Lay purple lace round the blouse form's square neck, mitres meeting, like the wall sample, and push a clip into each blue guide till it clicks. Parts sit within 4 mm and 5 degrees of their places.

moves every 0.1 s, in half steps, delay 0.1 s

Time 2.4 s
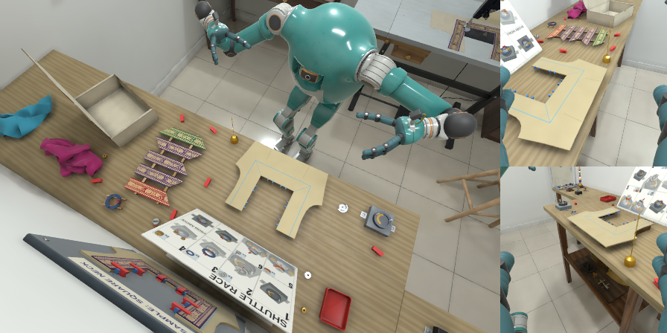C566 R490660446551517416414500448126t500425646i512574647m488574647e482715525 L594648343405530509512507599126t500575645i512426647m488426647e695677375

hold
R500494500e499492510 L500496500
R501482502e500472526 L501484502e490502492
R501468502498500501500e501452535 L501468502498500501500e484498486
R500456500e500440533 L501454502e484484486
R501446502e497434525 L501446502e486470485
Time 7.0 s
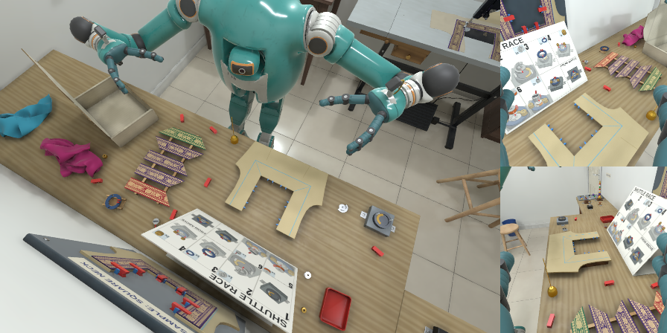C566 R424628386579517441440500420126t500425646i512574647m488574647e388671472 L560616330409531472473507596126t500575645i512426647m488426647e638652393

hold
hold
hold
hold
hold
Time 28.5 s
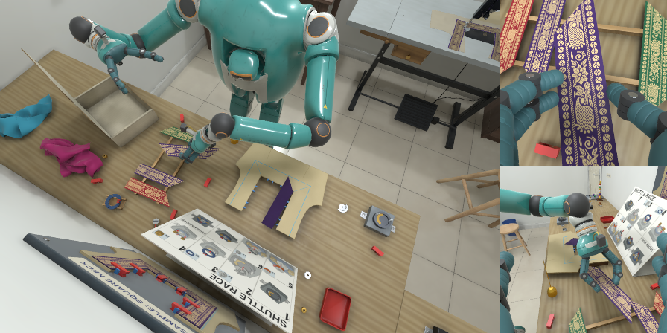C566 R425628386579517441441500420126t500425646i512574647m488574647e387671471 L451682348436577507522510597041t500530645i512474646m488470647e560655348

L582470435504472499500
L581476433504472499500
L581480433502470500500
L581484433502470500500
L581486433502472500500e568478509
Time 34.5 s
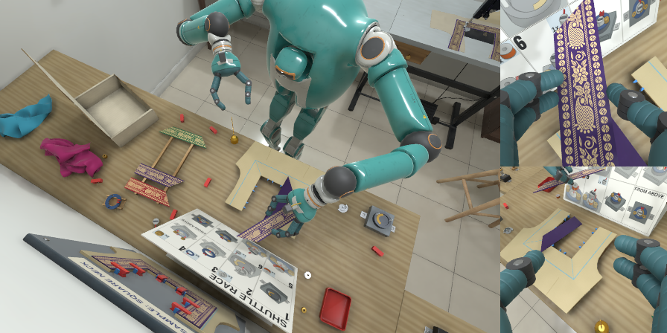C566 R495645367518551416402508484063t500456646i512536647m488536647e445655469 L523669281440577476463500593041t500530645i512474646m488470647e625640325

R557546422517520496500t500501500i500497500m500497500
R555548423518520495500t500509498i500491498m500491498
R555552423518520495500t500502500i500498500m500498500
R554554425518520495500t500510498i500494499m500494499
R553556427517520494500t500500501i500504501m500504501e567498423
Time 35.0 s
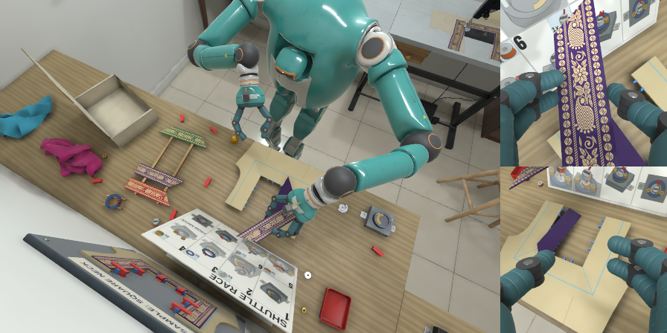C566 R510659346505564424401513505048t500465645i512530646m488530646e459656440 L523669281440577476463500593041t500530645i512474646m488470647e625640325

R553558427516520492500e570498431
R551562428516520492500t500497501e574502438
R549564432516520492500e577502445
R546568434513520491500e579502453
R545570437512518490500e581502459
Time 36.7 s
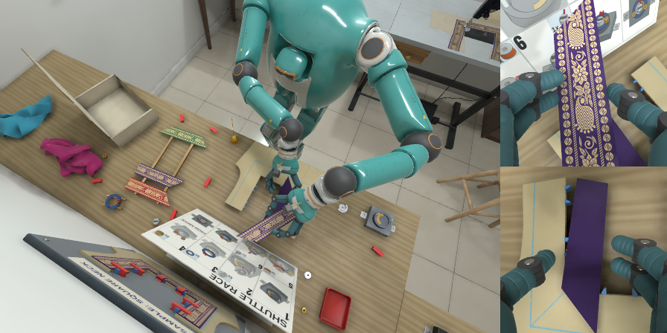C566 R534694313494583445412523543051t500465646i512533647m488533647e503655410 L523669281440577476463500593041t500530645i512474646m488470647e625640325

R511530498501500502500
R509530499501500502500
R509528499
R507522500
R507518500
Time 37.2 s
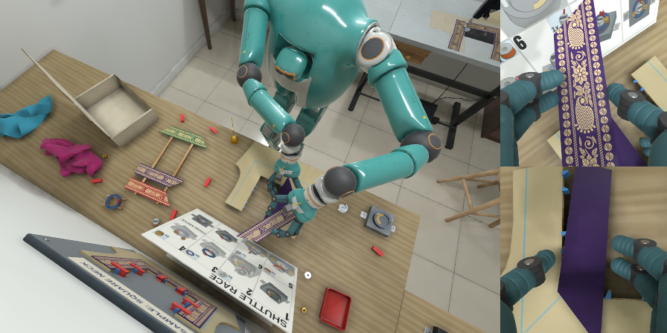C566 R537702312493584446412521543051t500465646i512533647m488533647e507657410 L523669281440577476463500593041t500530645i512474646m488470647e625640325

R507516500
R504510499
hold
hold
Rt500505500i500495500m500495500
hold
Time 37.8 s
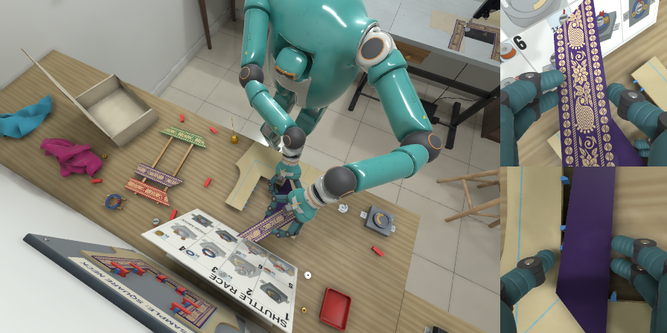C566 R538705312493584446412521543051t500465646i512533647m488533647e509658411 L523669281440577476463500593041t500530645i512474646m488470647e625640325

Rt500505500i500495500m500495500
Rt500501500i500499500m500499500
Rt500504499i500498499m500497499
Rt500506499i500497499m500495499
R500498500
R496490501t500506499i500497500m500494499
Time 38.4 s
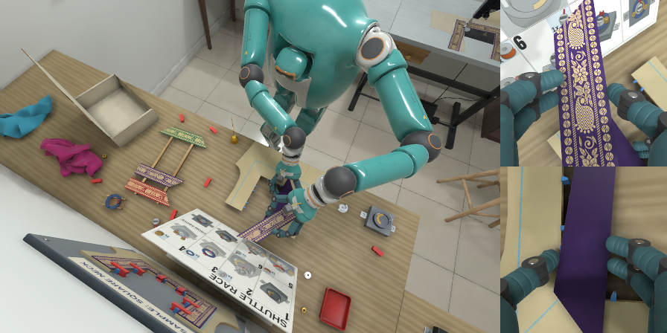C566 R538705312493584446412521543042t500469646i512528646m488530647e509658411 L523669281440577476463500593041t500530645i512474646m488470647e625640325

R491478501i500497500m500493499
R491468501t500505499i500497500
R497460499t500504499
R500458500t500498501i500502501m500502501e493476493
R500464500e493476493
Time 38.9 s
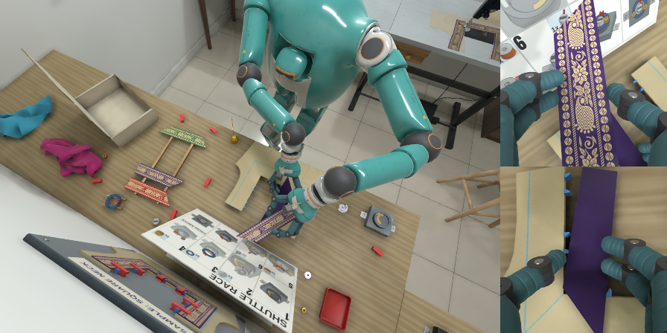C566 R537698312493584446412521543031t500476645i512524646m488524646e506656410 L523669281440577476463500593041t500530645i512474646m488470647e625640325

R500480500t500497501e497488495
Ri500501500m500501500
hold
hold
hold
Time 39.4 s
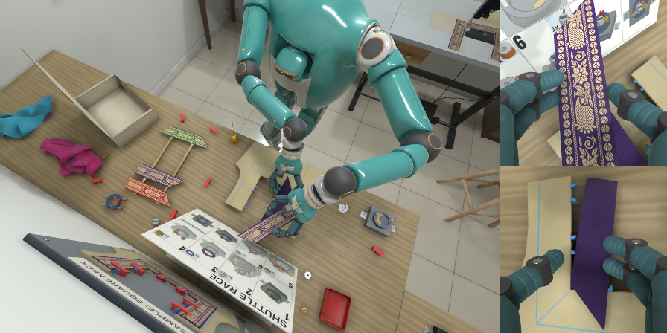C566 R537693312493584446412521543036t500473646i512526647m488526647e505653409 L523669281440577476463500593041t500530645i512474646m488470647e625640325

R501508504502502503500t500499500i500501500m500501500
R502514511504502507500t500490500i500510500m500510500
R503518512507502507500m500511500
R502516511507502507500t500491500i500509500m500509500
R502510506
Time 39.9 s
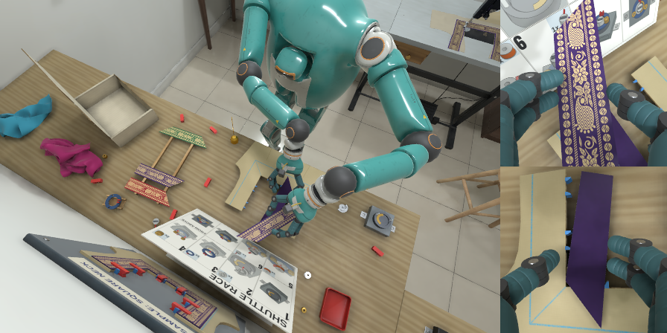C566 R537696314489585448412516545048t500467646i512532647m488532647e507653409 L523669281440577476463500593041t500530645i512474646m488470647e625640325

R502506503
R504514499
R509524499
R510528501
R507524500
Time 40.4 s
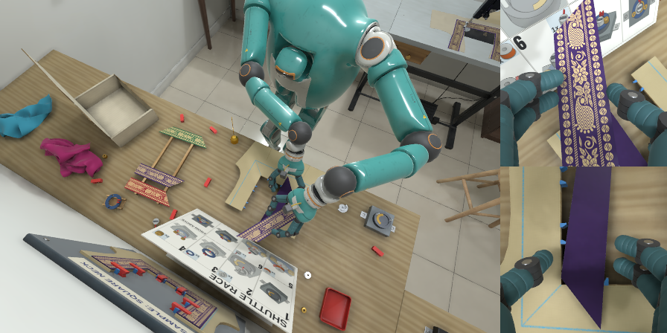C566 R538700315487586450412514545056t500463646i512536647m488536647e509654409 L523669281440577476463500593041t500530645i512474646m488470647e625640325

R506520501
R506516501
hold
R500502500
hold
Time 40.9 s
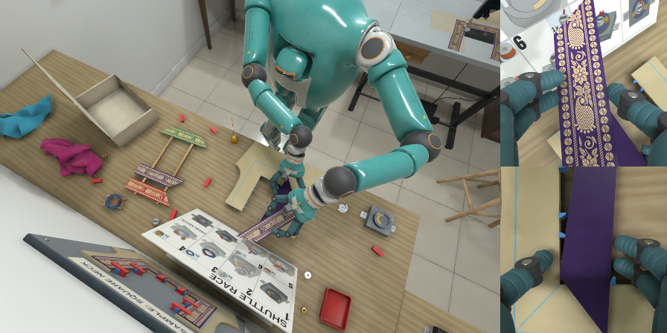C566 R540705315487585450412514545056t500463646i512536647m488536647e511656410 L523669281440577476463500593041t500530645i512474646m488470647e625640325

hold
R500502500
Rt500504500i500496500m500496500
Ri500497500m500498500
Rt500504499i500497499m500497499
Rt500503500i500497500m500497500
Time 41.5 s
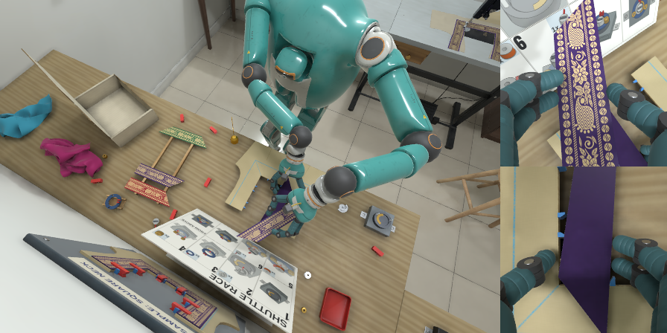C566 R540705315487585450412514545051t500465646i512534647m488534647e511657410 L523669281440577476463500593041t500530645i512474646m488470647e625640325

Rt500505500i500495500m500495500
hold
Rt500505500i500495500m500495500
Rt500501500i500499500m500499500
Rt500504499i500498499m500497499
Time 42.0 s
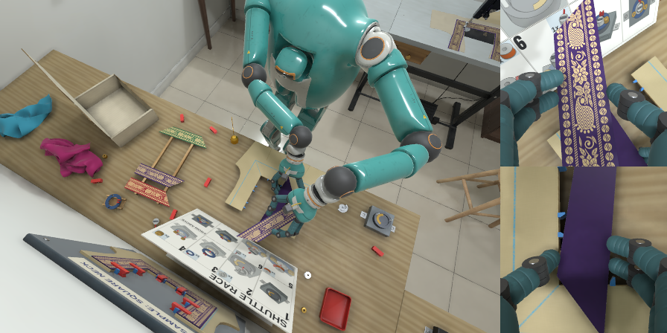C566 R540705315487585450412514545042t500470646i512528647m488531647e511657410 L523669281440577476463500593041t500530645i512474646m488470647e625640325

hold
Rt500505499i500497499m500495499
R499494498
R497486499m500494499
R496484501
R496486501
R497492499
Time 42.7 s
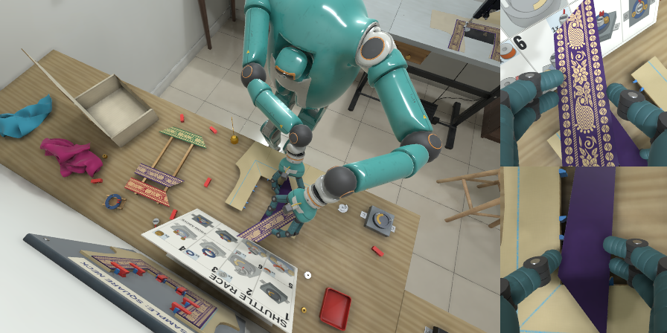C566 R539703315487585450412514545040t500471645i512526646m488531647e510656410 L523669281440577476463500593041t500530645i512474646m488470647e625640325

R500498500501500502500
R500500500
hold
hold
R498498501502496503500
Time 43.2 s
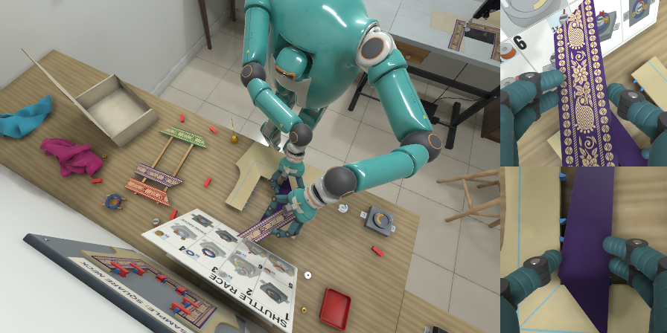C566 R539702315487586450412513545040t500471645i512525646m488531647e510655409 L523669281440577476463500593041t500530645i512474646m488470647e625640325

R499494503504492507500
R500488507509486511500
R500486512511482514500
R498490516510482512500
R496494519509486511500
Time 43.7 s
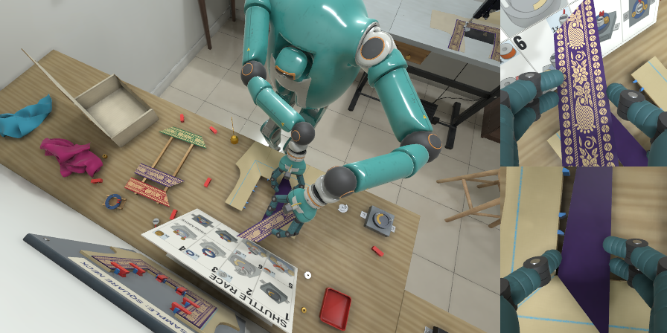C566 R538699317485588454406502535040t500471645i512525646m488531647e511653408 L523669281440577476463500593041t500530645i512474646m488470647e625640325

R493498526505490508500e476500504
R494500530504492507500e468506506
R493502533506492506500
R493502533505494504500
R493500533503494505500
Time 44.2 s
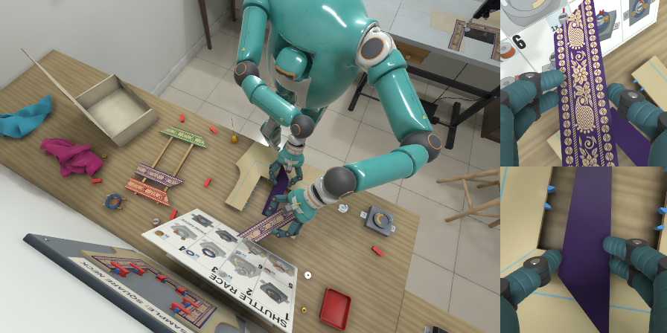C566 R537699325483589458404494526040t500471645i512525646m488531647e504654410 L523670281440577476463500593041t500530645i512474646m488470647e625640325

R494504530505494504500
R497506521505496504500
R499510510
R499512503
R500512500500498500500t500503499m500495499
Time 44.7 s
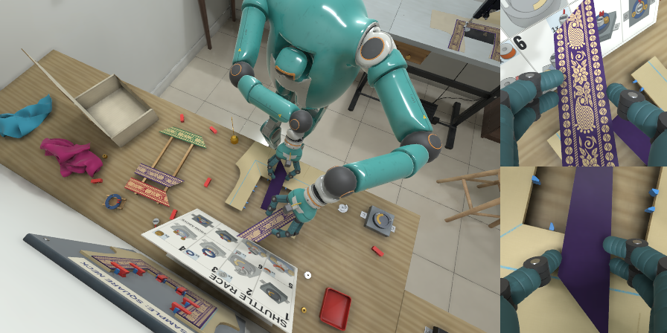C566 R536701330481589459403490523040t500471645i512525646m488531647e500656412 L523669281440577476463500593041t500530645i512474646m488470647e625640325

R500508500t500501500m500498500
Rt500499500i500501500m500501500
Rt500498500i500502500m500502500
Rt500496500i500504500m500504500
Rt500495500i500505500m500505500
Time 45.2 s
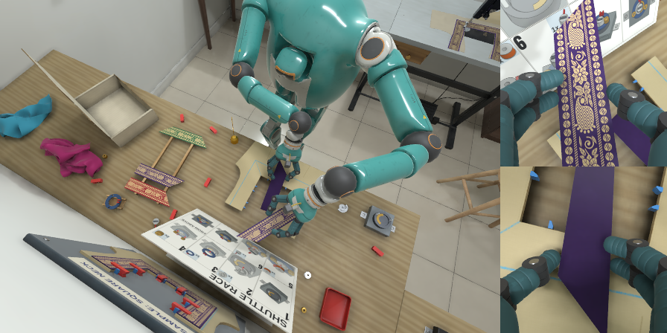C566 R535702330482589459403490522043t500469645i512526646m488533647e500657412 L523669281440577476463500593041t500530645i512474646m488470647e625640325

Rt500494500i500508501
Rm500501500
Ri500505501
hold
hold
Ri500501500
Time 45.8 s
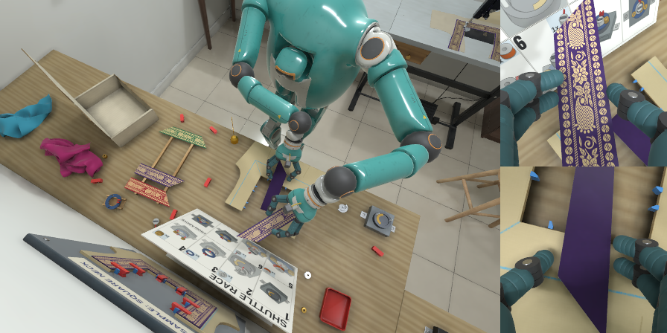C566 R535702330482589459403490522055t500463645i512535647m488536647e500657412 L523669281440577476463500593041t500530645i512474646m488470647e625640325

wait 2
R499488496
R495480489
R490484478
R484494465498502501500
R481500455
R476506449
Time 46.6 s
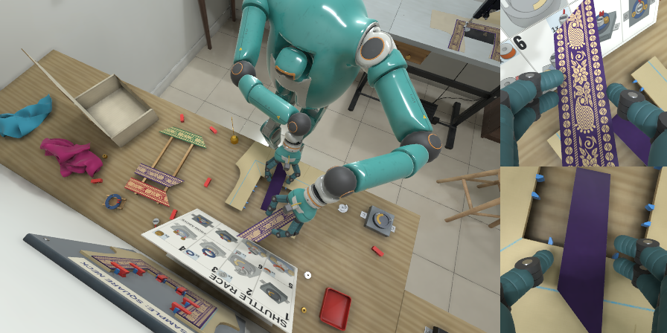C566 R533699326481589459403490523055t500463645i512536647m488536647e502654410 L523669281440577476463500593041t500530645i512474646m488470647e625640325

R476508449497500499500
R478510452
R485516467
R491522482498500501500
R497524495
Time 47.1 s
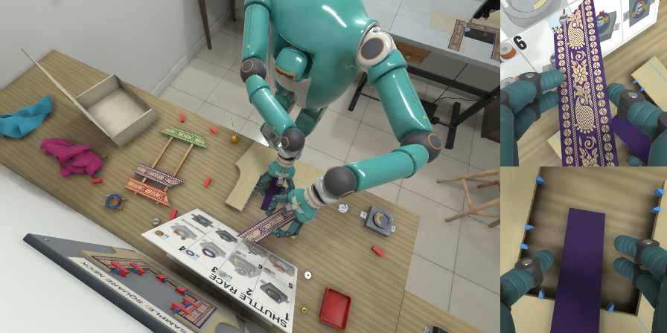C566 R528702313481589458403490523055t500463645i512536647m488536647e511648407 L523669281440577476463500593041t500530645i512474646m488470647e625640325

R501524504
R503522508
R503516505
R501510502
hold
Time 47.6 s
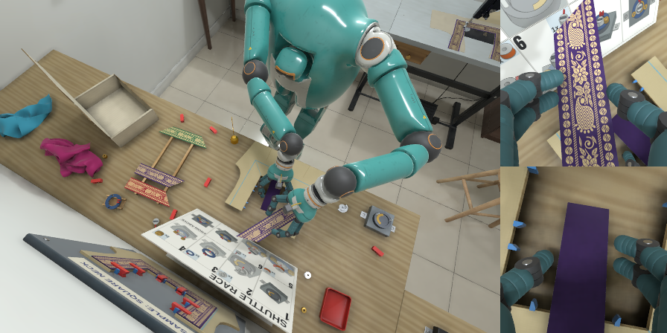C566 R528708313481589458403490523055t500463645i512536647m488536647e512651408 L523669281440577476463500593041t500530645i512474646m488470647e625640325

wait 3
Rt500504500i500496500m500496500
R499500498t500505500i500495500m500495500
Ri500495500m500495500
R500500500t500505500i500495500m500495500
Rt500505500i500495500m500495500
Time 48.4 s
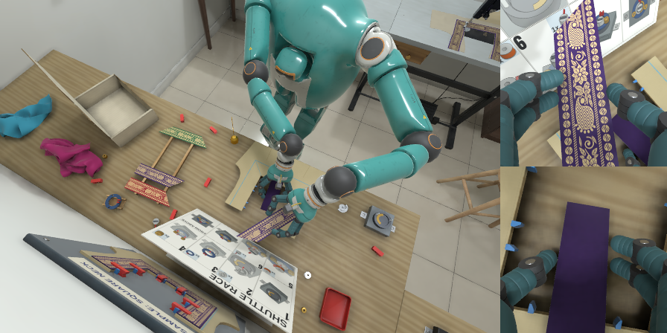C566 R528708313481589458403490523048t500467645i512532647m488532647e512651408 L523669281440577476463500593041t500530645i512474646m488470647e625640325

Rt500505500i500495500m500495500
Rt500502499i500499499m500498499
Rt500503499i500499499m500496499
hold
R500494500t500505499i500497500m500494499
R499486503
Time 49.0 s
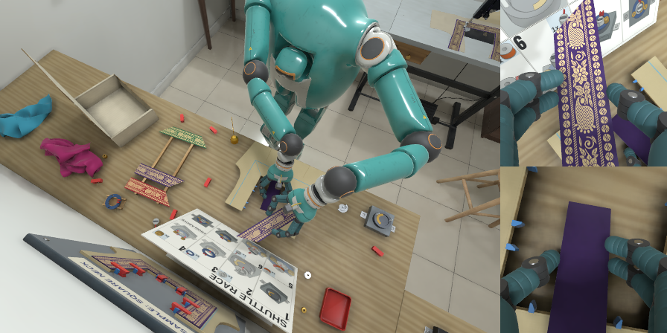C566 R528708313481589458403490523042t500470645i512527646m488530647e512651408 L523669281440577476463500593041t500530645i512474646m488470647e625640325

R499482503e487490499
R499482503
R501480502
R501480502
R499478503
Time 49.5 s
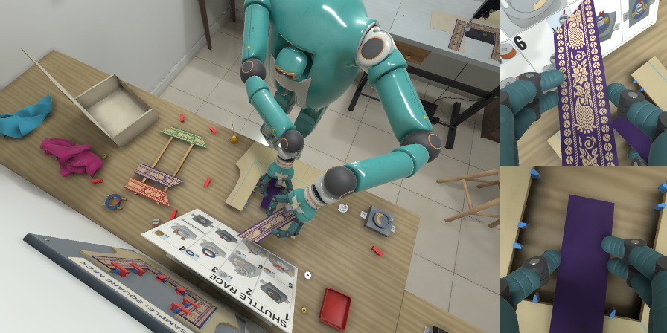C566 R528704314480589458403490523040t500470645i512524646m488530647e510649407 L523669281440577476463500593041t500530645i512474646m488470647e625640325

R499474506
R500470507
R503468508
R502470506
R499474506
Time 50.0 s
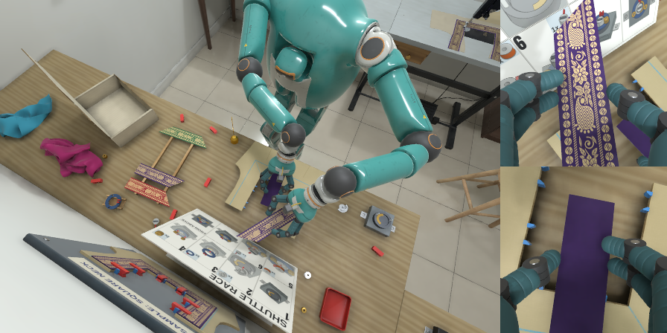C566 R528696315481588458403490523040t500470645i512524646m488530647e506648407 L523669281440577476463500593041t500530645i512474646m488470647e625640325

R499486506
R501496502
hold
hold
R496492501497502495500
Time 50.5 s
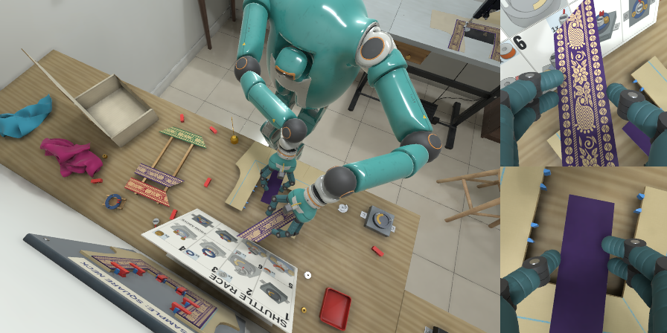C566 R528693316481589458403490523040t500470645i512524646m488530647e505647407 L523669281440577476463500593041t500530645i512474646m488470647e625640325

R491480501494502487500
R483466504489502479500
R480454506485500474500e436512523
R474450507483502470500e432516528
R474448507479502468500e437522531 L501500502
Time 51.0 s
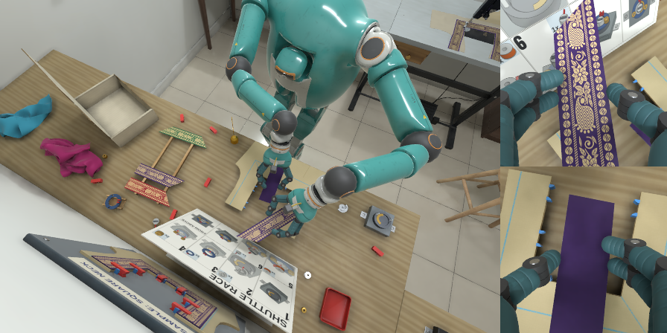C566 R525686317492587451403505525040t500470645i512524646m488530647e495649410 L523669281440577476463500593041t500530645i512474646m488470647e625640325

R472452509479502468500 L504508514499508498500
R469452508479502468500 L509514528499516498500
R468458509479502471500 L516528550498528497500
R465458508477502472500 L520536568497540495500
R463462510476502470500 L522542578497546495500
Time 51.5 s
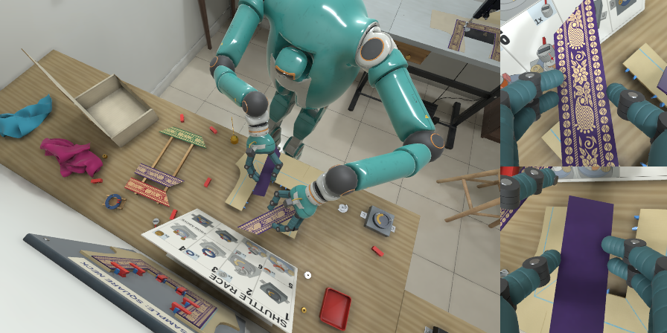C566 R518672319515574435410538522039t500470645i512524646m488530647e481657420 L525673288439577482474502597041t500530645i512474646m488470647e629641327

R462466511476502470500 L523546583497548495500
R457470511475502473500 L524546585495550496500
R454472511474504474500 L524546585495550496500
R453476512474504474500 L524546585495550496500
R451478513472502475500e486540548 L524546585493548497500
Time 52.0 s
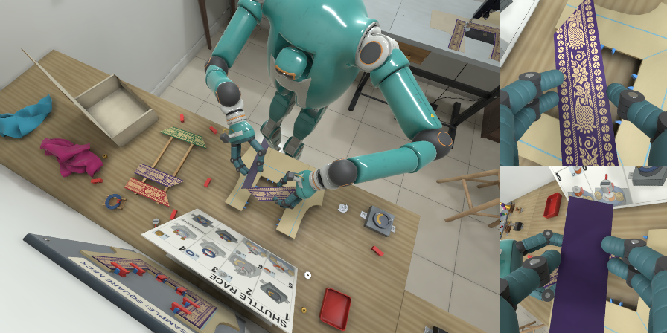C566 R507662321530551420424564512039t500470645i512524646m488530647e474668432 L532685311440580506519507598041t500530645i512474646m488470647e638644330

R449482514470502476500e488540548 L525544582493546497500
R447486513470504476500 L520540575494544499500
R447490513470504476500 L515530557497534499500
R446492512470502476500 L510520537497522499500
R446496512470502479500 L505510518
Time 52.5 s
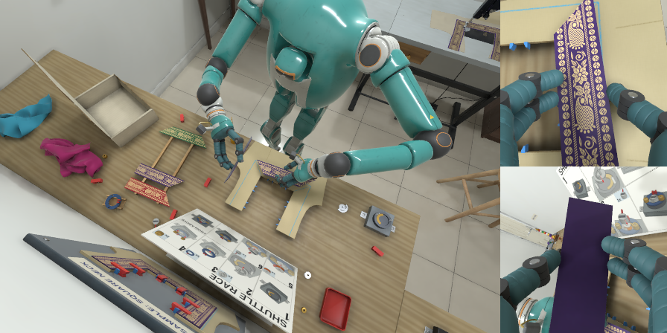C566 R493657325536520409441580494039t500470645i512524646m488530647e472679444 L538696332447581524556512582041t500530645i512474646m488470647e642648333

R447500513468504480500 L502504506500504500500
R448506512468506480500
R450510511468504480500
R453518512469504482500
R456524510470504484500
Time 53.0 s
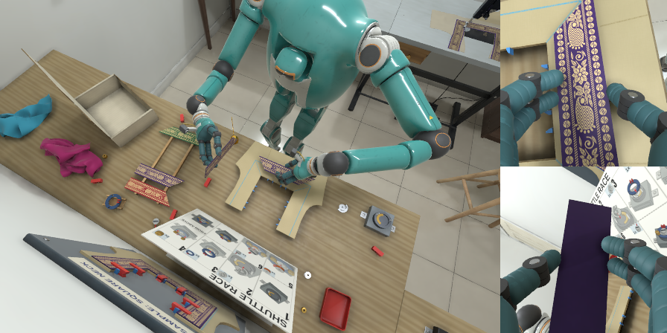C566 R478656328534486407457586471039t500471645i512524646m488530647e479688450 L538697334449582526560513579041t500530645i512474646m488470647e642649333

R468520506476504489500
R482514505484504494500
R491506504491502497500
hold
hold
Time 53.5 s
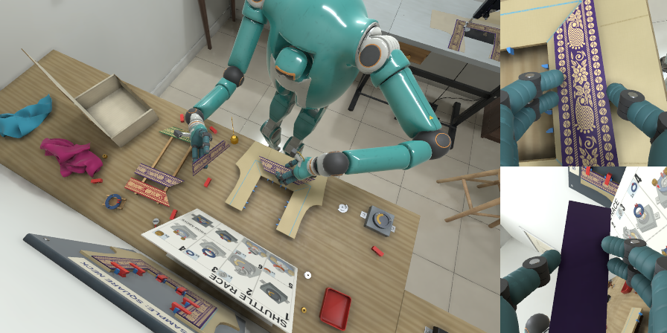C566 R471661330529465411464583456039t500471645i512524646m488530647e489692447 L538697334449582526560512579041t500530645i512474646m488470647e642649333

R502500499
hold
hold
L494506494
L490512488
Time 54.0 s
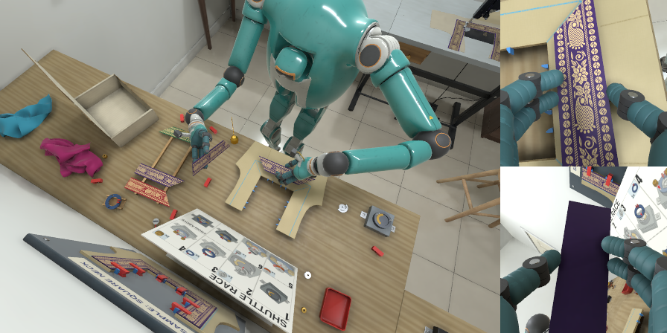C566 R471660330529465411464582456039t500471645i512524646m488530647e490692447 L538697334449582526560512579041t500530645i512474646m488470647e642649333

L490514488
L492514491
L494514494499500503500
L498512497t500498499m500504499
L502508499500500500500t500499500m500501500
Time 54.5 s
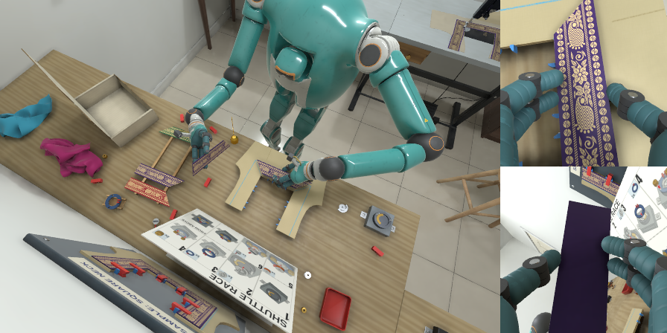C566 R471660330529465411464582456039t500471645i512524646m488530647e490692447 L536701332448581526560513579041t500530645i512474646m488470647e639652333

Lt500501500i500499500m500499500
Lt500502500i500497500m500498500
Lt500503500i500496500m500496500
Lt500504500i500496500m500496500
Li500495500m500498500
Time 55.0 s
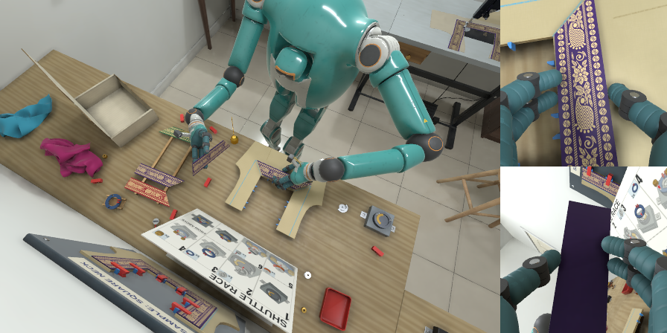C566 R471660330529465411464582456039t500471645i512524646m488530647e490692447 L536702331448581527560513579045t500532645i512472646m488468647e639652333

hold
L499500498i500497501
L496502493
L491502487
L491502482i500499500
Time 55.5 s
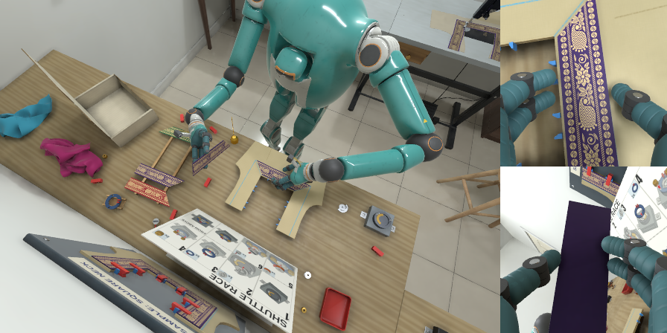C566 R471660330529465411464582456039t500471645i512524646m488530647e490692447 L536702331448581526560513579052t500535645i512467647m488466647e639653333

L492502484
L493502486
L492502488
L495502492
hold
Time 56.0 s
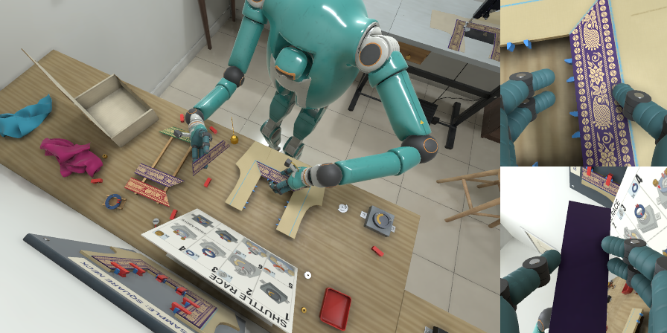C566 R471660330529465411464582456039t500471645i512524646m488530647e490692447 L533702327448581527560512579054t500537646i512466647m488466647e636654332

R499500498 Lt500496500
Lt500495500
L500502500
L503500505t500494499
L507492510
L504474507t500495499
